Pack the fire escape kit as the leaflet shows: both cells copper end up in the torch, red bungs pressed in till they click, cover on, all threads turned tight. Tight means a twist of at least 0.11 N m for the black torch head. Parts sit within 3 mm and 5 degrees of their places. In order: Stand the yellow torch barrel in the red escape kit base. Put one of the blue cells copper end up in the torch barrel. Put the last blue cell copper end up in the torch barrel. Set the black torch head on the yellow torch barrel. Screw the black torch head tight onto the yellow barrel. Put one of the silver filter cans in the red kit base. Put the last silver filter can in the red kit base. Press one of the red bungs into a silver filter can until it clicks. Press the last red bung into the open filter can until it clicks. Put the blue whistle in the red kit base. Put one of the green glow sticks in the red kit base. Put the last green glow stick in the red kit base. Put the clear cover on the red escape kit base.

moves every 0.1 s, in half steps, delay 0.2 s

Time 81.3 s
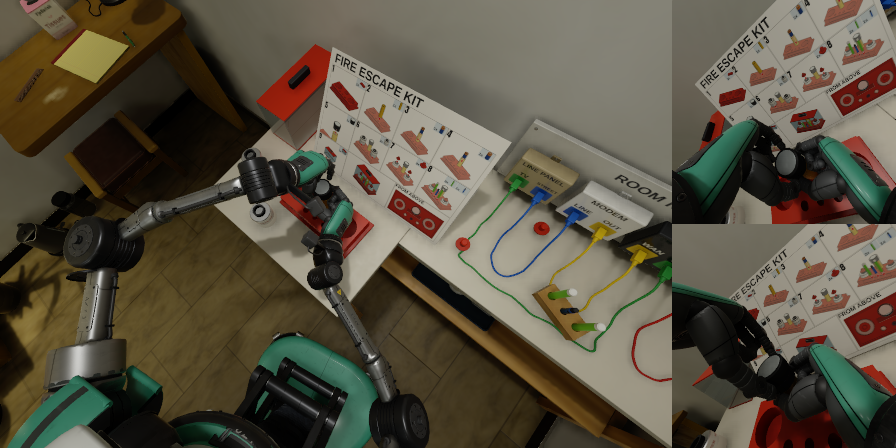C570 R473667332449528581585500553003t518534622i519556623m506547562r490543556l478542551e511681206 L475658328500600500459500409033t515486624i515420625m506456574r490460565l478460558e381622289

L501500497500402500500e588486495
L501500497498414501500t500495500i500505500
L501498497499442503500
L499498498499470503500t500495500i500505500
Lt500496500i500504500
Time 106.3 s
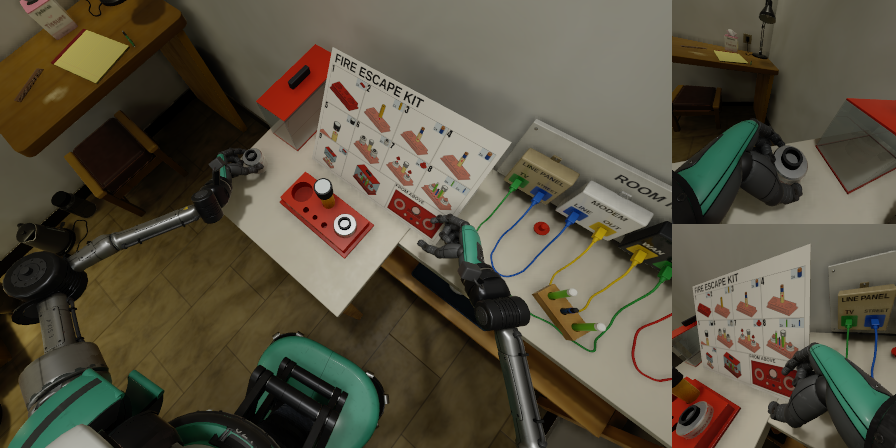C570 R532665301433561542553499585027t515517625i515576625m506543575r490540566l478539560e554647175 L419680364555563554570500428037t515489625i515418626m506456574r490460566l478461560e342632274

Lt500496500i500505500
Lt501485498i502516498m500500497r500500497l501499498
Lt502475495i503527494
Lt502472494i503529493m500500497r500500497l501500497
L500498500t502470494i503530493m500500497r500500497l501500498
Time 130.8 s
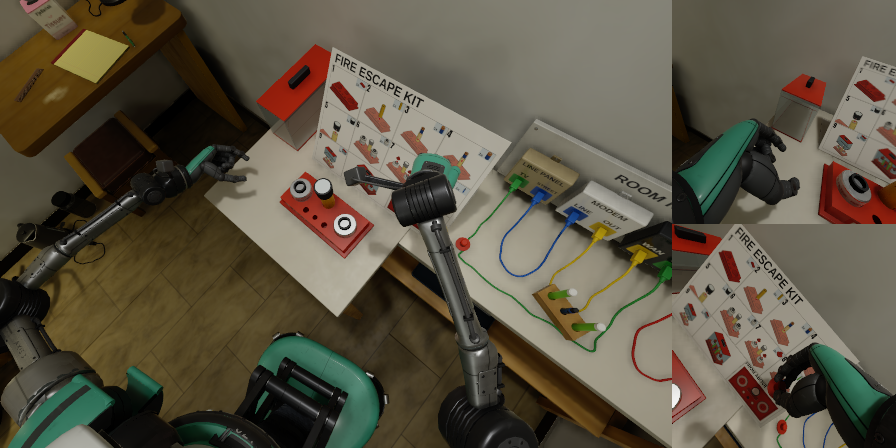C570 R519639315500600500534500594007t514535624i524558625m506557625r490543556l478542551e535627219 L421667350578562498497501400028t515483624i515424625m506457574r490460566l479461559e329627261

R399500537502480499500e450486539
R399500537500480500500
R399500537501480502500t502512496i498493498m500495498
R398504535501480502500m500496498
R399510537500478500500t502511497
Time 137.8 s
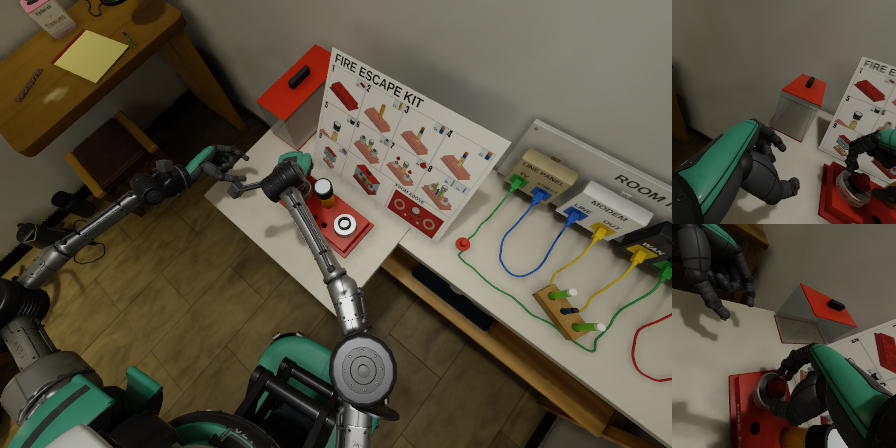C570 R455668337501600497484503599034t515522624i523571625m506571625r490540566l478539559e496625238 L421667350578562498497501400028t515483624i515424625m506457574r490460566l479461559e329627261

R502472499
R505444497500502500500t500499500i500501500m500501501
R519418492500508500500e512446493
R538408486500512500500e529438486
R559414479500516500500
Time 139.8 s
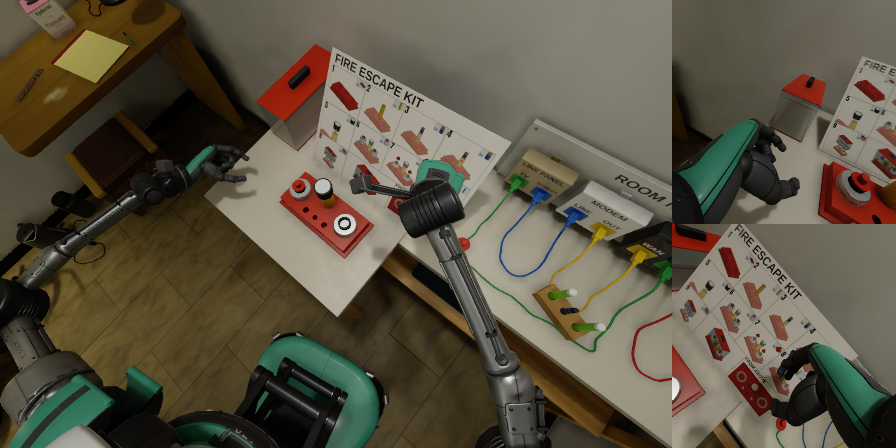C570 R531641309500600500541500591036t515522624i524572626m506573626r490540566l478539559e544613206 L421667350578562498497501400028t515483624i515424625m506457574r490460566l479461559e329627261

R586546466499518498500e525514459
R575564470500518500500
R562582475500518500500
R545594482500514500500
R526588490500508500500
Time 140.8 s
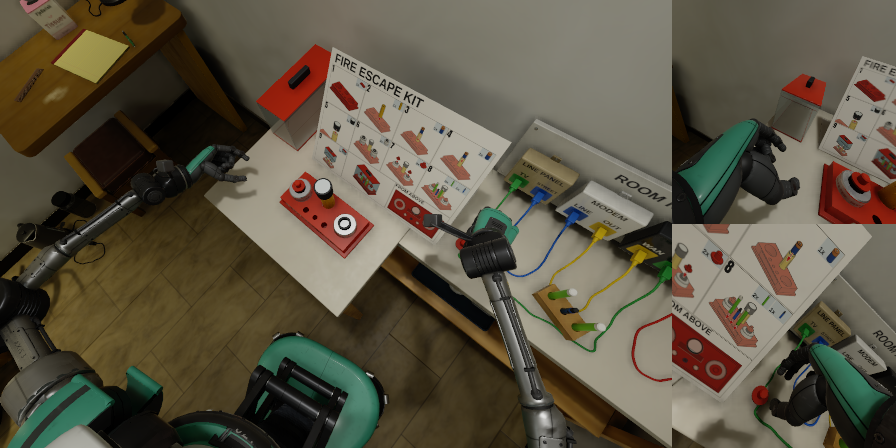C570 R557670299500600500559500580036t515522624i523572626m506573626r490540566l478539559e552625194 L421667350578562498497501400028t515483624i515424625m506457574r490460566l479461559e329627261

R496518500
R493538499501502497500t500503500i500496500m500496500e500506500
R493548499i500498500m500498500
R494544501500500500500t501508499i500495499m500495499r500500498l501500499
R496544500t500499500i500499500m500499500r500500501l501500500
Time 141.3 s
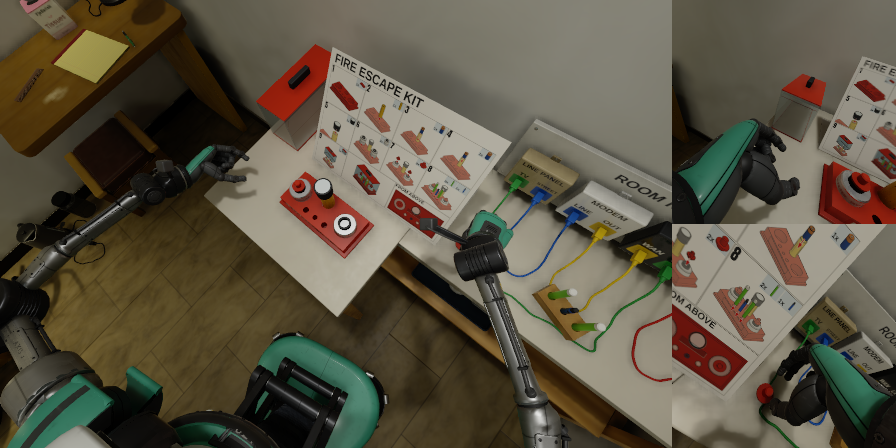C570 R556676299501600500560499580031t515524624i523570626m506570626r490540566l478539559e552626194 L421667350578562498497501400028t515483624i515424625m506457574r490460566l479461559e329627261

R499536498t500505499i500496499m500496499r500500499
R501522497t499499500i500500501m500499500r500500501l500500501
Rt500504499i500498499m500497499r500500499l500500499
R500500500t500498501i500501500m500501500r500500501l500500501
Rt500500501i500497500m500498500
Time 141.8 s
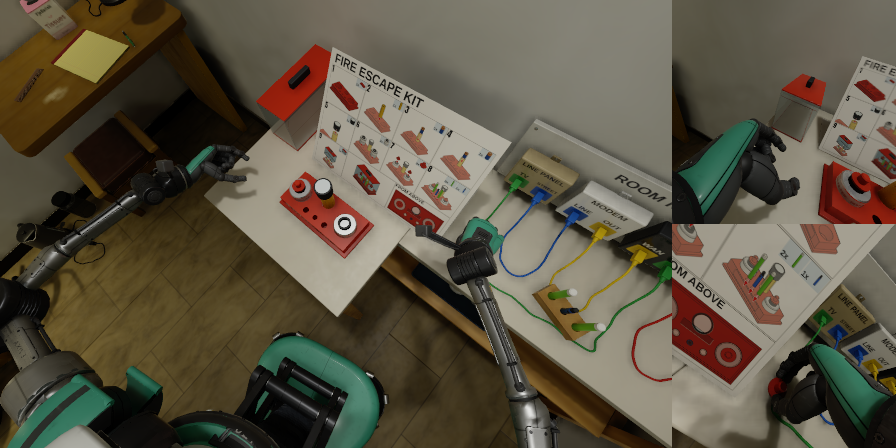C570 R555684299500600500560500580024t515528624i524567625m506567625r490540566l479539559e552629194 L421667350578562498497501400028t515483624i515424625m506457574r490460566l479461559e329627261

Rt500502501m500496501l500500501
Rt500504500i500496500
Rt500505500i500501500m500501500
Rt500506500m500501499
Rt500506500
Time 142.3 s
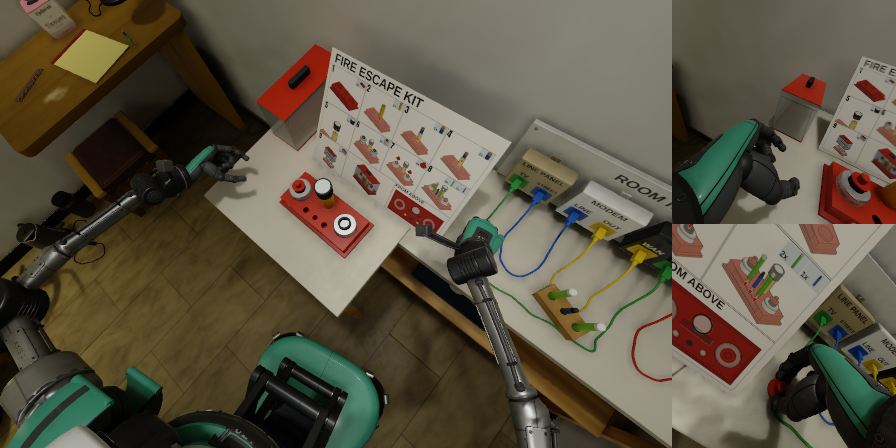C570 R555684299500600500560500580020t515529625i524564625m506565626r490540567l478539560e552629194 L421667350578562498497501400028t515483624i515424625m506457574r490460566l479461559e329627261

Rt500505500
Rt500503499i500497499m500497499r500500499l500500499
Rt501509497i499494499m500493498r500500497l501500497
Rt502516494i499491498m499491497
Rm499490496r500500497l501501497
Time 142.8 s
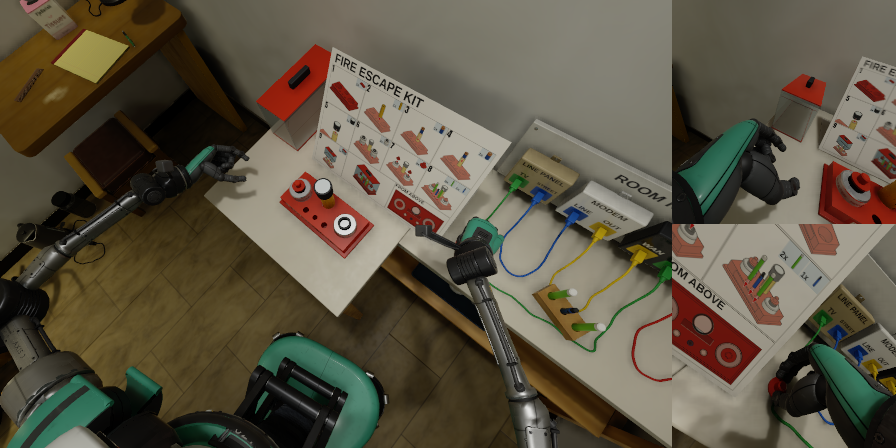C570 R555684299500600500560500580017t515533625i523564625m507567626r490540565l479539559e552629194 L421667350578562498497501400028t515483624i515424625m506457574r490460566l479461559e329627261

Rr500500497l501500497
Rr500500497l500500498
Rr500500497l500500498
Rr500500497l500500498
hold
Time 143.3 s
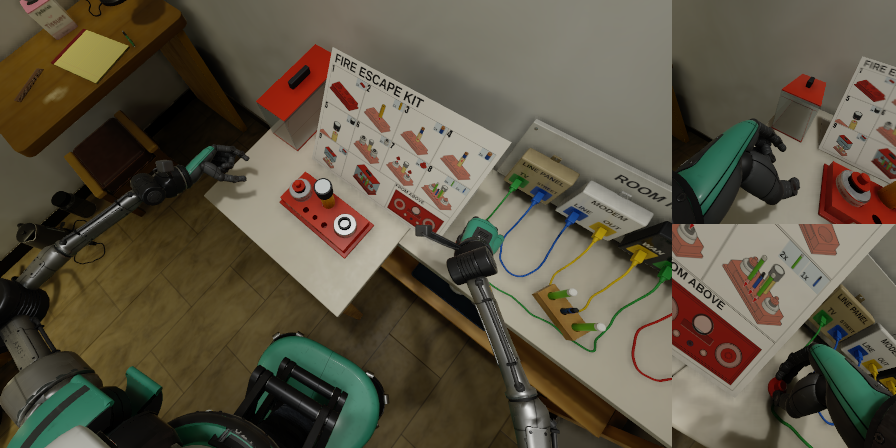C570 R555683299500600500560500580016t515533624i523563625m506566626r490540561l479540555e552629194 L421667350578562498497501400028t515483624i515424625m506457574r490460566l479461559e329627261

Rt501510496i499496498m500493497r500500501l501500500
R500500500t500500499i500501500m500498499l500500503
R500498500t500493500i500504500m500501499r500501505
Rt500492501i501505501m500502500r500500505
R500496500r500501503l500500502
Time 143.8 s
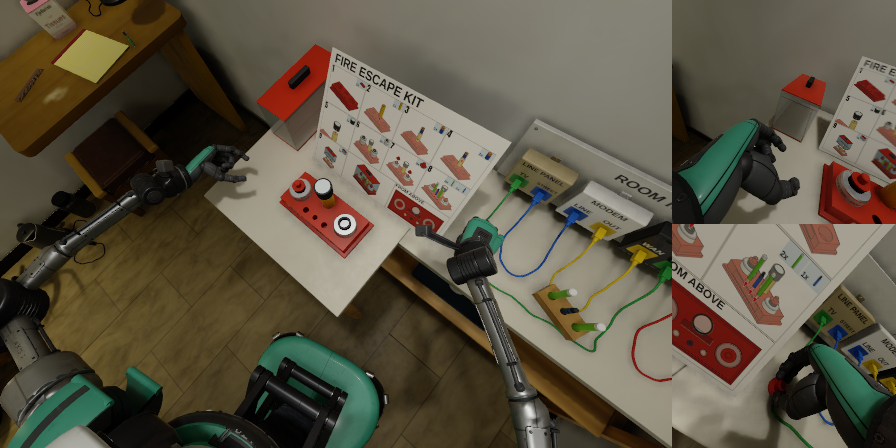C570 R555684299500600500560500580018t515532624i523564625m506566625r490540562l479539556e552629194 L421667350578562498497501400028t515483624i515424625m506457574r490460566l479461559e329627261

Rt500503500i500498500m500498500r500500503l500500503
Rt500507500i500495500m500495500
Ri500495500
Rt500505500i500495500m500495500
Rt500500499i500495500m501500500
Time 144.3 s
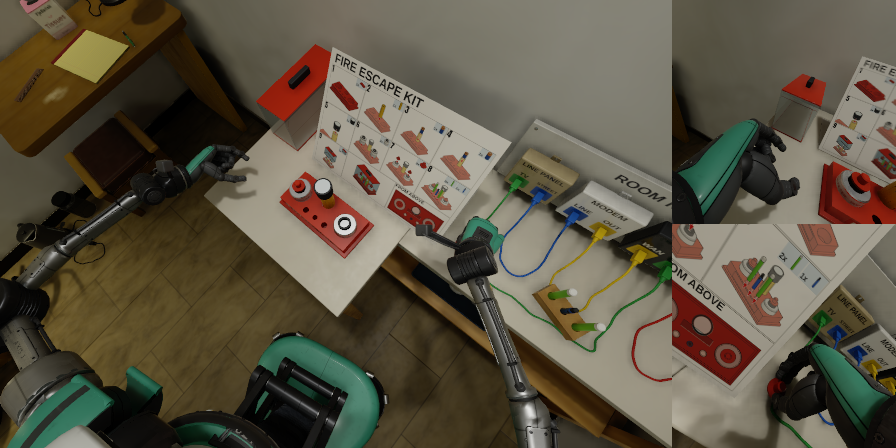C570 R555683300500600500560500580017t515531625i524563625m506564626r490540566l478539559e552629194 L421667350578562498497501400028t515483624i515424625m506457574r490460566l479461559e329627261

Rt500501500i500499500m501500500
Rt500507498i499497499m500497499r500500499
Rt501509498i499497499r500500497l501500498
Rt501509498i499496499m499496499
Rt501509497i499495498m500496498r500500497l500500497
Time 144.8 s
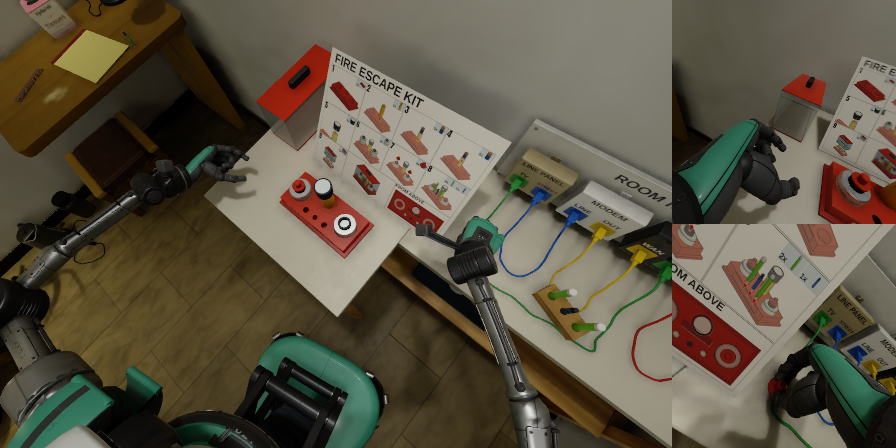C570 R555683300500600500560500580011t515535624i524560625m506561625r491540565l479539559e552629194 L421667350578562498497501400028t515483624i515424625m506457574r490460566l479461559e329627261

Rt501510497i499494498m500495498r500500497
Rt501512496i499494498l500500498
Rr500500497l501501498
R499496498l501501498
R494472497r499500497l500501498
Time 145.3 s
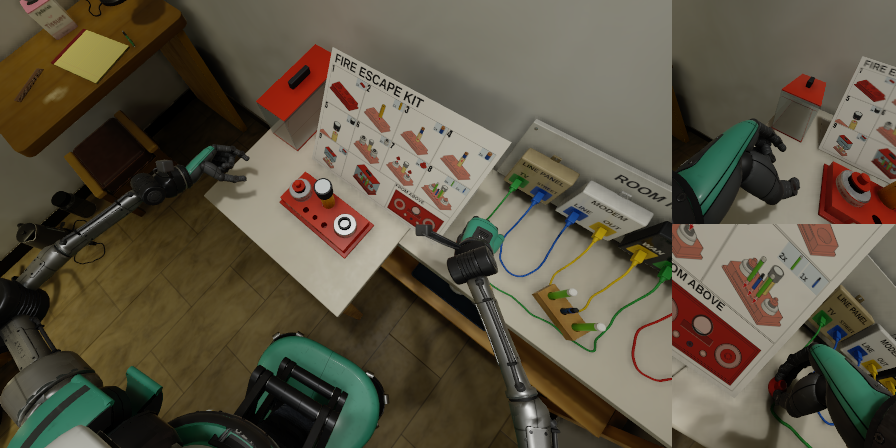C570 R555683300500600500560500580010t515535624i523560625m506560625r491540561l479540555e552629194 L421667350578562498497501400028t515483624i515424625m506457574r490460566l479461559e329627261

R482450492500498500500l500500498
R454444478500494500500
R423454464500490500500r500501498l500501498e511478474
R408460457500488500500t501513496i499494498e509478475
R405462456500488500500t502515495i499493498m499495498e507484480
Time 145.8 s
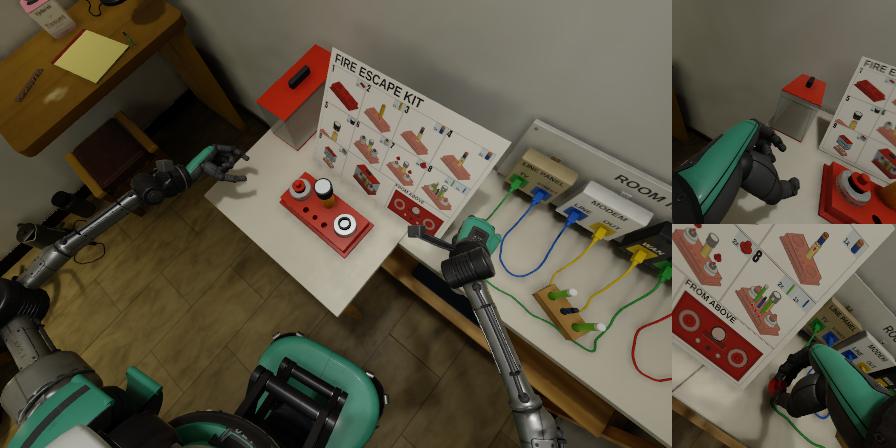C570 R546673295501600501557499582010t515535624i523560625m506560625r490540558l478541552e553625191 L421667350578562498497501400028t515483624i515424625m506457574r490460566l479461559e329627261

R405460461499488503500t502517495i499492498m499494498r500502499e503484489
R402466467498488501500t502517494e500486500
R399464482498486501500t502517494i498491497m500494498e491480521
R396470498498486501500
R398474522498486501500
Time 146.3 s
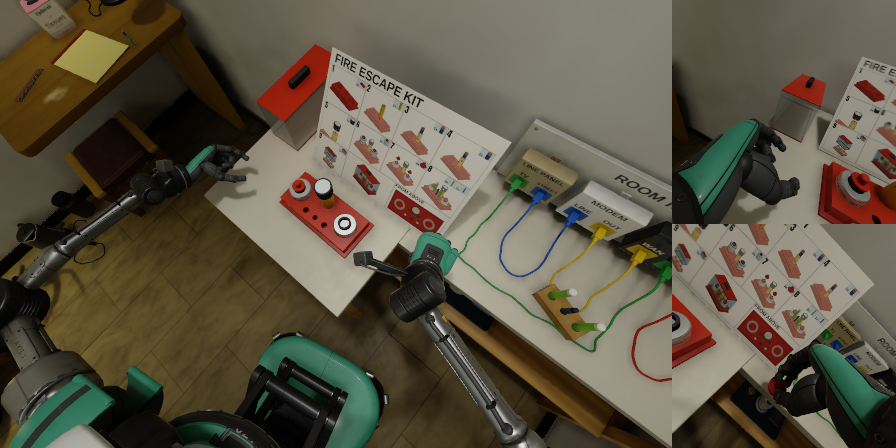C570 R521664286501600501547499588008t515536624i524560626m506559625r490542556l478542551e554621190 L421667350578562498497501400028t515483624i515424625m506457574r490460566l479461559e329627261

R401482540498484501500t502512496i499493498m500496499r500501500
R412490560501484502500
R421496573501486502500e451494577
R425498580500488500500t502513495e442490577
R430502577500488500500t502515495i498492497m500495498e437494573
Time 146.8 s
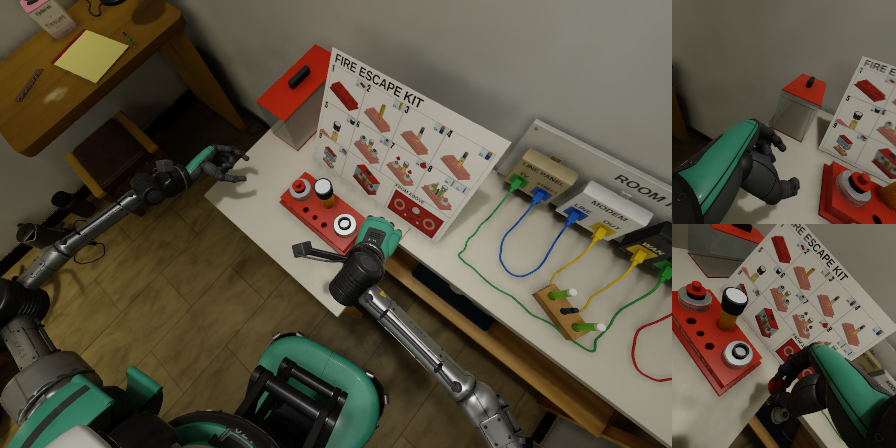C570 R497660297500600500535500594009t515536624i524560626m506559625r490543556l478542551e544619208 L421667350578562498497501400028t515483624i515424625m506457574r490460566l479461559e329627261

R445514562503490501500t502517494i498491497m500494497
R466528542503492501500
R486522519
Rt502515495i498492497m500496498
R500498500502500499500t502513496i499493498m500497499
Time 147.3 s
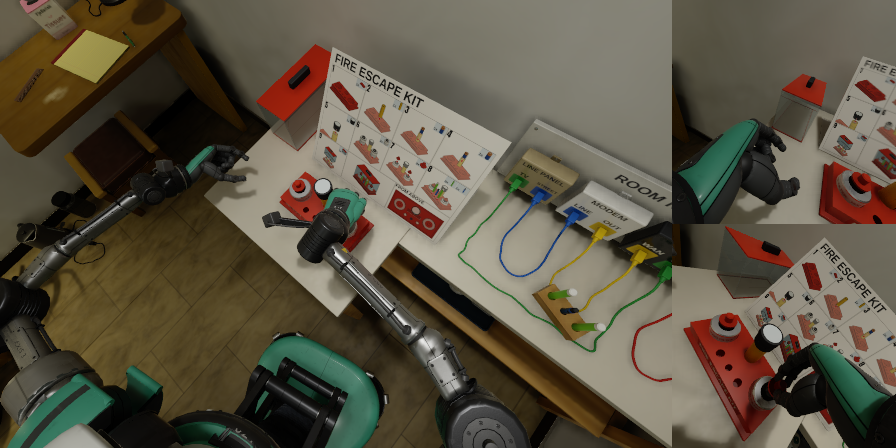C570 R484664311500600500527500596008t515535624i524559625m506559625r490543556l478542551e533620221 L421667350578562498497501400028t515483624i515424625m506457574r490460566l479461559e329627261

hold
R500500500
R503504496504500500500
R504508491509500500500
R504510491
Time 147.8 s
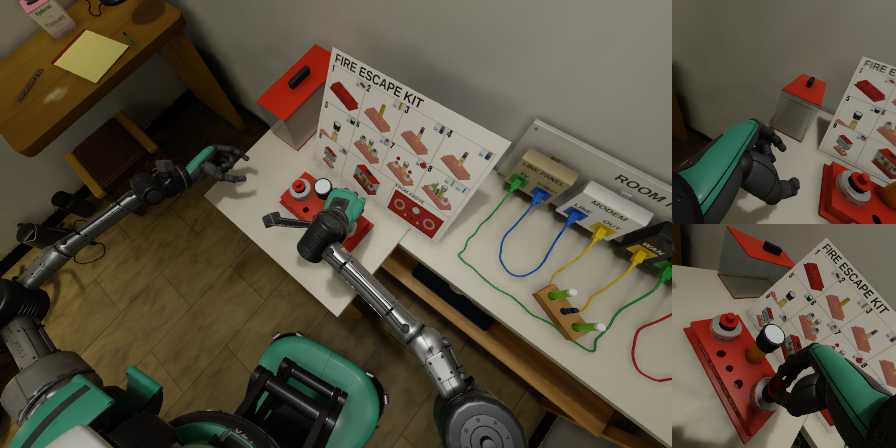C570 R484664311501600502527498596009t515535624i524559626m506559625r490543556l478542551e533620220 L421667350578562498497501400028t515483624i515424625m506457574r490460566l479461559e329627261

R502512495
Rt502514495i498493497
Ri498492497
Rm500496498
R500500500
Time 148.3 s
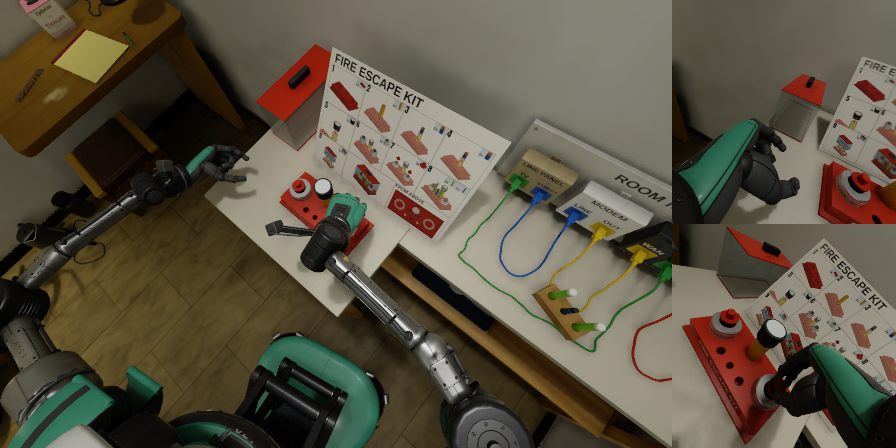C570 R485666310501600504527496596008t514536624i524559625m506559625r490543556l478542551e535621219 L421667350578562498497501400028t515483624i515424625m506457574r490460566l479461559e329627261

hold
Rt503514495m500495498
hold
R498500501i498491497
Rt503515495
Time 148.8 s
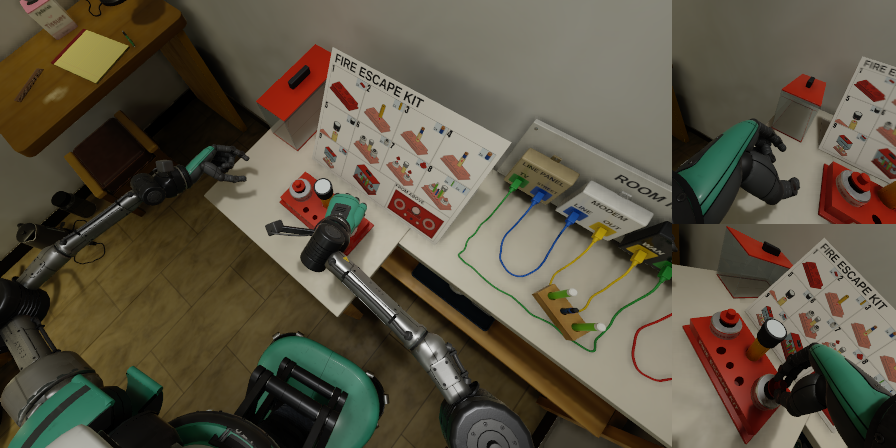C570 R485666310501600504527496596007t515537624i524559625m506559625r490543556l478542551e535621219 L421667350578562498497501400028t515483624i515424625m506457574r490460566l479461559e329627261

hold
hold
R501504502499500503500t504524490i497486495m500490496
R501508502496500505500t505533483i496482492m500486493
R501512502t505534483i496482492
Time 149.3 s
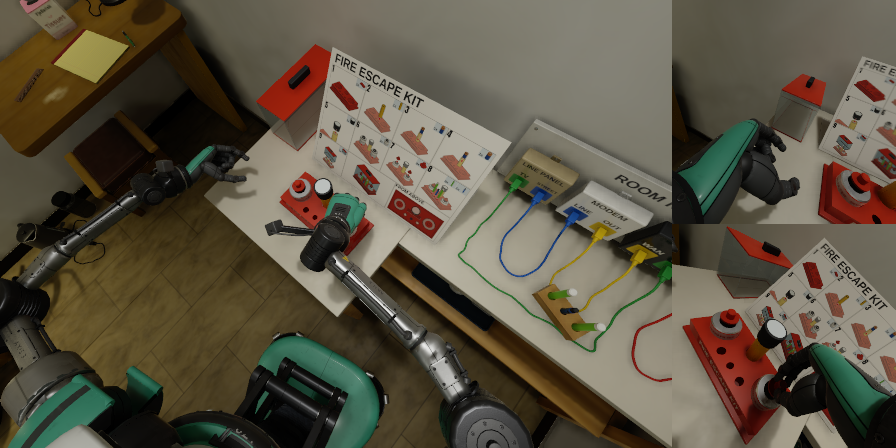C570 R484666310500600504527496596007t515537624i524559625m506559625r490543556l478542551e535622219 L421667350578562498497501400028t515483624i515424625m506457574r490460566l479461559e329627261

R500514500i497482492
hold
hold
R498512501
hold
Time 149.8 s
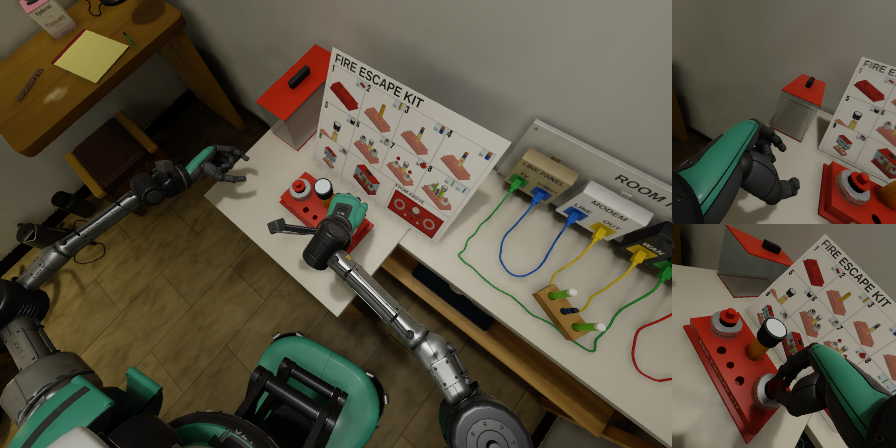C570 R485667310499600503527497596006t515537624i523558625m507559625r490543556l478542551e535622219 L421667350578562498497501400028t515483624i515424625m506457574r490460566l479461559e329627261

hold
R499516503496500502500
R499520503495500503500
R499522503
R498526501
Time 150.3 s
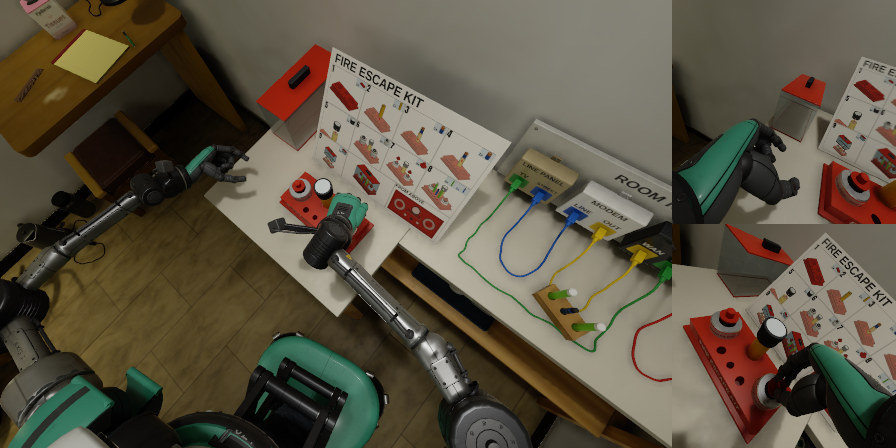C570 R485667310498600502528499596006t515537624i524558625m507559625r490543556l478542551e534622219 L421667350578562498497501400028t515483624i515424625m506457574r490460566l479461559e329627261

hold
R500520500i497484493m499484492
hold
hold
R498512501
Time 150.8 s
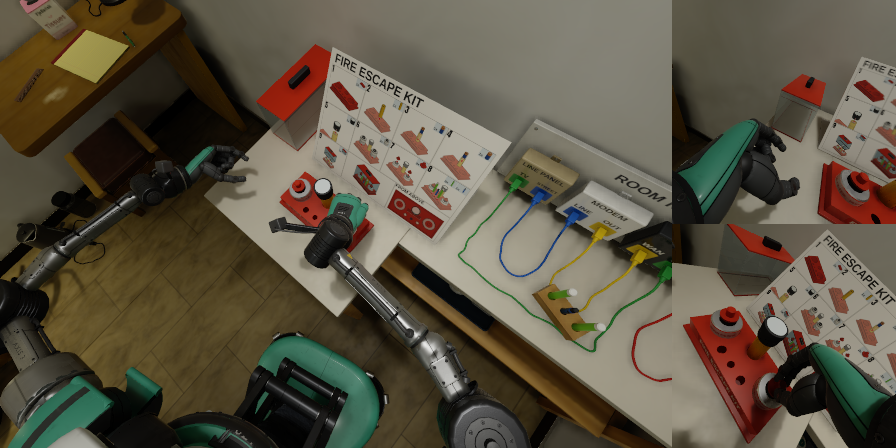C570 R485668310498600502528499596007t515537624i524558625m508559625r490543556l478542551e534623219 L421667350578562498497501400028t515483624i515424625m506457574r490460566l479461559e329627261

R498504501t503526488i497487495m498488494
R498502501t501509497i499496498m499496498
Rt500499500i500501500m500501500
Rt500499500i500502500
Rt500498500i500502500m501502500
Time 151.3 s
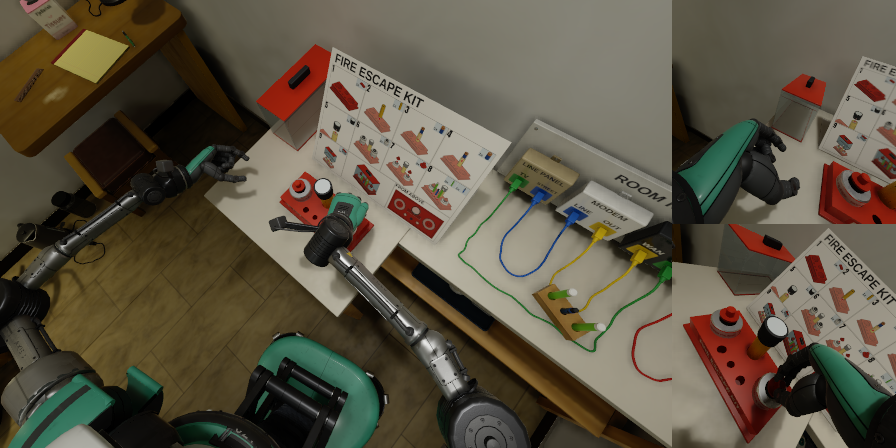C570 R485668310498600501528500596008t515536624i525559625m507559625r490543556l478542551e534623220 L421667350578562498497501400028t515483624i515424625m506457574r490460566l479461559e329627261

Rt500498500i500502500m501503500
Rt500493500i500506500m501507500r500499501l500499501
Rt500489500i500513500m500513500r500500503
Ri500515500m499514500r500499504l501498505
Ri499512501m499511501r500497504l501499504
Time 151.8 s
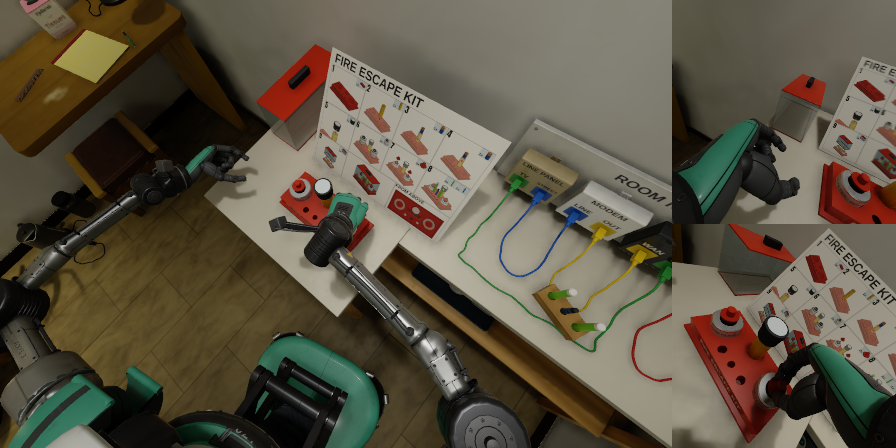C570 R485668310498600501527500596022t515528624i524565625m508567624r490542557l478541552e534623220 L421667350578562498497501400028t515483624i515424625m506457574r490460566l479461559e328627261

Ri499501501m498502501r500498505l501498504
Ri500496500m499496500r499500504l501499503
Ri500495500m499495500r499501503l500499502
Rr500500502l500500502
Rm500498500r500500502
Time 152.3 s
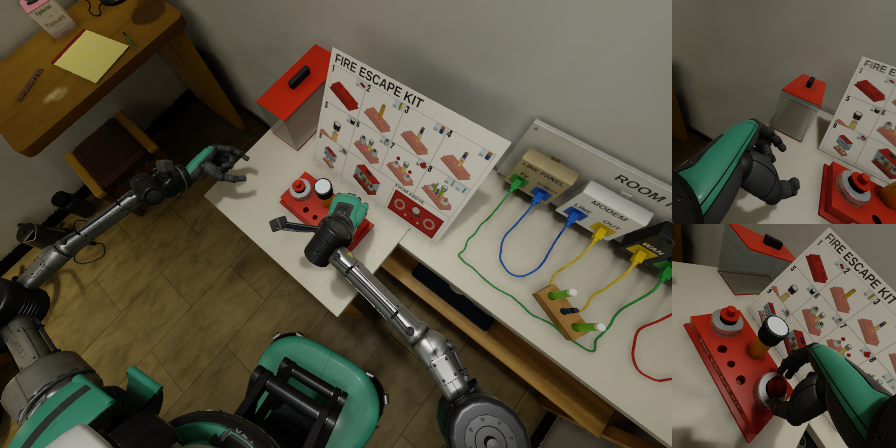C570 R485668310498600501528500596034t515523624i524572625m506573625r490541564l479538558e534623220 L421667350578562498497501400028t515483624i515424625m506457574r490460566l479461559e329627261

hold
Rr500500501l500501501
hold
hold
R502472499t500504500i500495500m500496500
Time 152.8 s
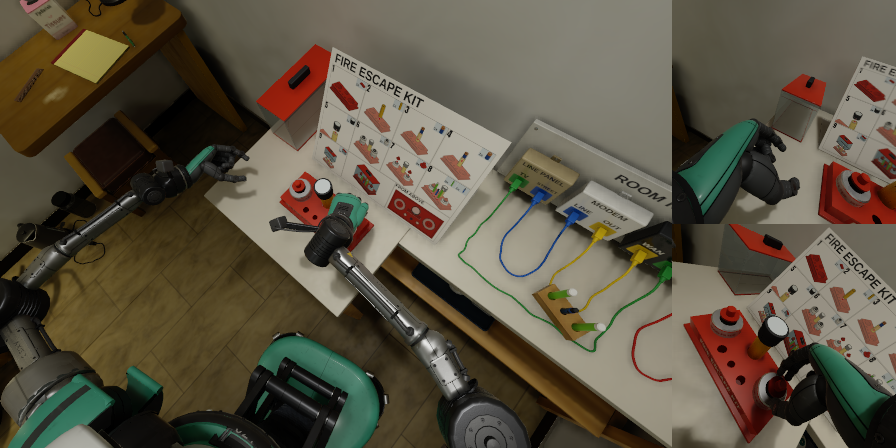C570 R485668310497600501528500596033t515523624i524571625m506571625r490541566l478539560e534623220 L421667350578562498497501400028t515483624i515424625m506457574r490460566l479461559e329627261

R511448494e507474492
R544452480501502502500t500501500i500499500m500500501e528476469
R578474464t501509498i499496499m500496499r500500499l500500499e547492449
R597486456501504502500t500501500i500499500m500499500r500499500l501500500e557500433
R600494454t500505499i500496499m500497499l501500500e553506430
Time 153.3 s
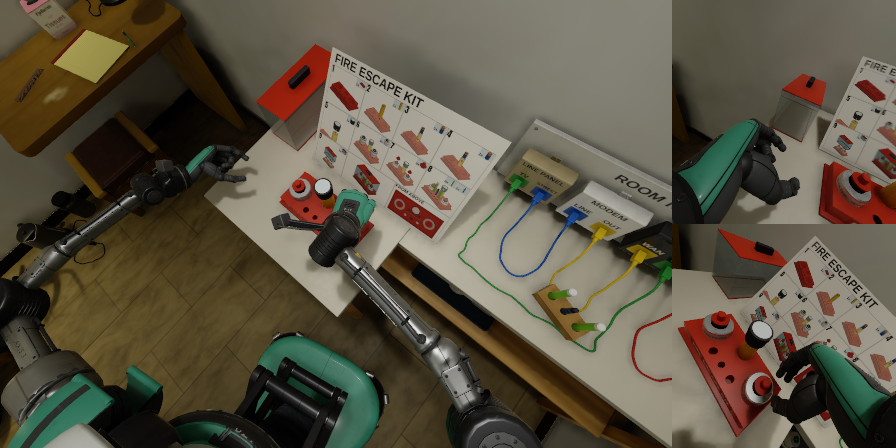C570 R493659307497600501528500596025t515527624i524567625m506568625r490541566l478539559e540619213 L420667350579562498497501400028t515483624i515424625m506457574r490460566l479461559e329627261

R599494455499504503500t501511497i499494498m500494498r500500497l500500498e548506426
R597496456498504501500t500498501i500501500m500501500r500501500l500499500e542508427
R599494455500504500500r500500501l500500501e537504425
R599494455500504500500t499492502
R599492455501504502500m500501501
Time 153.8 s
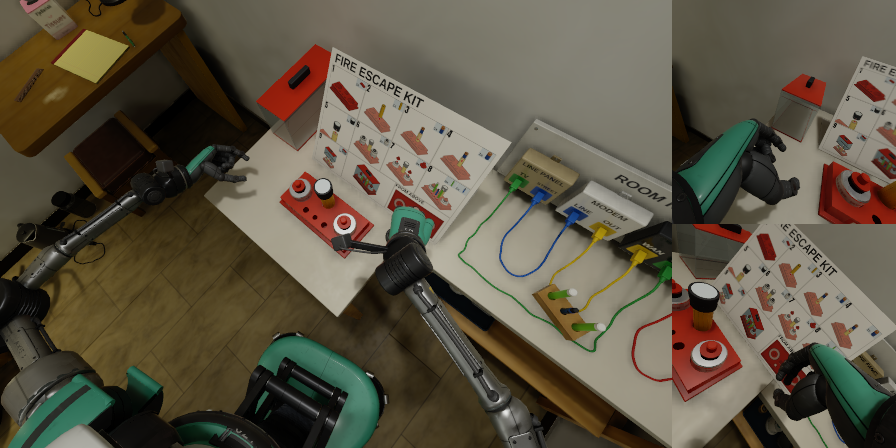C570 R519658295496600502532500595019t515531624i523564625m506565624r490540565l479539559e552621194 L421667350578562498497501400028t515483624i515424625m506457574r490460566l479461559e329627261

R599494455501504502500
R599494455500504500500
R599494455500504500500
R599494455498504501500e508498443
R600494454498504501500
